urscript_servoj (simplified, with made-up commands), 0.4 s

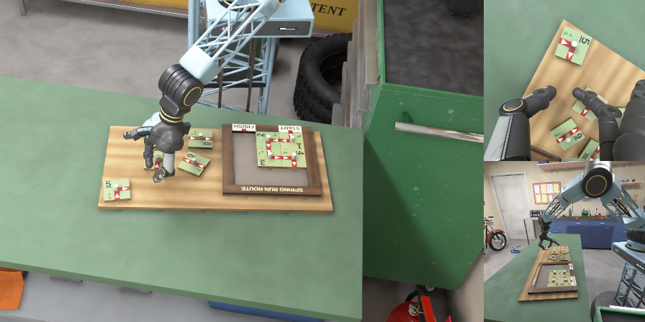R joints -17 52 -54 96 40 44 108, 743 -303 79, 7 -26 -96, -92 -38 4, 29, tips 0 -27 176, 30 124 157, 0 25 178, -30 125 157. Torso joints 549. Base. Camera 1871 -282 1320, -67 13 -73, 11 99 7
servoj([-0.2894, 0.8989, -0.9492, 1.6754, 0.7047, 0.7757, 1.8800])
rq_move(206)
set_thumb([0.000, -0.027, 0.176])
set_index([0.030, 0.124, 0.157])
set_middle([0.000, 0.025, 0.178])
set_ring([-0.030, 0.125, 0.157])
set_torso([0.549])
set_base([0.000, 0.000, 0.0000])

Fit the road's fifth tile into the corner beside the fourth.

servoj([-0.1438, 1.0104, -0.9804, 1.4789, 0.7284, 0.8848, 1.9882])
rq_move(205)
set_index([0.030, 0.125, 0.157])
set_ring([-0.030, 0.126, 0.156])
set_base([0.000, 0.000, -0.0003])
